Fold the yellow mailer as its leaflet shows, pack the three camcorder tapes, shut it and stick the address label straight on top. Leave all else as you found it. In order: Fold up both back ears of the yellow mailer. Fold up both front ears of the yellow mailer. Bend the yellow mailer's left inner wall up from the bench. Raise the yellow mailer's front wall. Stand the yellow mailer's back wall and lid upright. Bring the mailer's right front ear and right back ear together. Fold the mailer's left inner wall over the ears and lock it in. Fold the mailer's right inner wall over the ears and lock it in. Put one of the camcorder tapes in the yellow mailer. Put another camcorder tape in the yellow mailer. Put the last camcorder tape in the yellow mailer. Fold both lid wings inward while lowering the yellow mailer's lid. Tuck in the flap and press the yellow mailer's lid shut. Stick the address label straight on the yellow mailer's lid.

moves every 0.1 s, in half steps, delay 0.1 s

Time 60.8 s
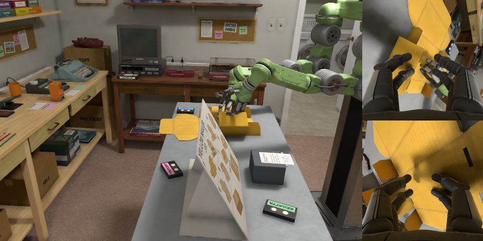C523 R556653605469580448539560570041t518470646i518527646m482527646r482470646e649601659 L555625577456579542459441570046t518531646i518470647m482475646r482531646e657591565

Ri500521502m500523502 L499486426m500496501
Ri500522502m500524502 L499492408m500496501
Ri500522502m500524502 L499494414m500496501
Ri500522502m500524502 L500488428m500496500
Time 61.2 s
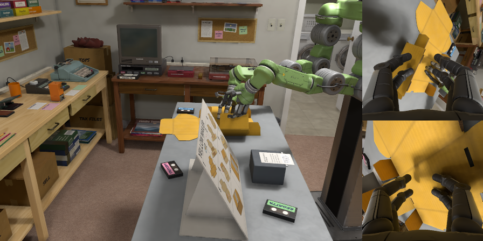C523 R556652605470580448539560570043t518470646i518528646m482528646r482470646e648601659 L555623560456579542460440569046t518531646i518470647m482471647r482531646e655588558

R506534505i500522502m500524502 L518488462499506499500m500497500
R506534505i500522502m500525502 L550498507497520497500m500499499
Ri500522502 L573506541496528496500
Ri500523501 L581508554497532495500m500501500
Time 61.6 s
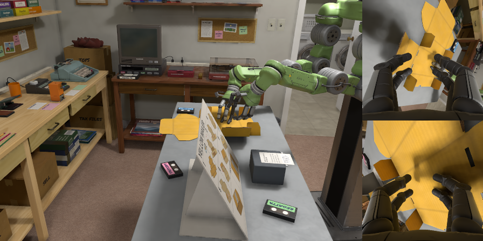C523 R556652605470580448539560570043t518470646i518529647m482529646r482470646e648601659 L565622559462580546467442574046t518531646i518470647m482469646r482531646e659587557

Rm500525501 L582510555498534493500
L581510554498534493500
Rm500526501 L579510552500534494500
Ri500523501 L579510552501534496500
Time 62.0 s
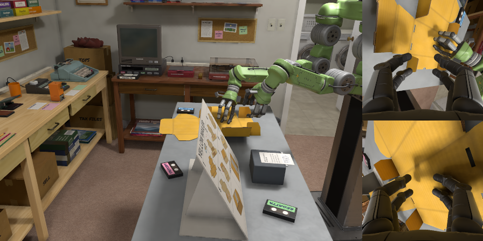C523 R556652604470580448538560570044t518470646i518530647m482530646r482470646e648601658 L583624570476582552484444581046t518531646i518470647m482469647r482531646e668591562

L581512554503534494500
L581514554503534494500
Rm500526501 L573528547504534496500
L560550541505534494500
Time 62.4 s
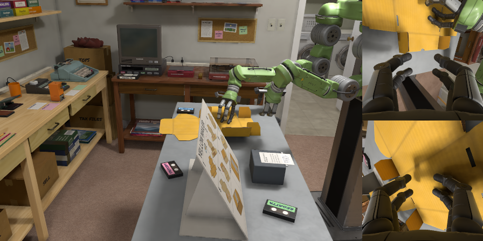C523 R556652604470580447538561570044t518470646i518530647m482530646r482470646e648601658 L602629581492581558505443582046t518531646i518470647m482469647r482531646e676599565

L540564528505530494500
L516564515505524497500
Ri500523501 L503548505504516498500
Rm500527501 L499524501501508499500
